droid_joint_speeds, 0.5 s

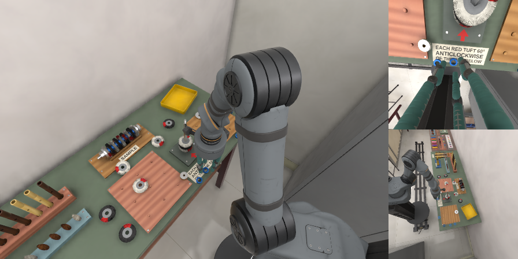R joints -26 56 23 135 -7 26 96, 427 -64 33, 0 0 -100, 74 -68 0, 38. Torso joints 761. Base. Camera 252 240 726, 37 -47 -80, -77 -64 2

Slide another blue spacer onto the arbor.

[-0.01, 0.01, 0.07, 0.00, 0.02, -0.08, 0.02, 0.71, 0.000, 0.000, 0.000, 0.000]
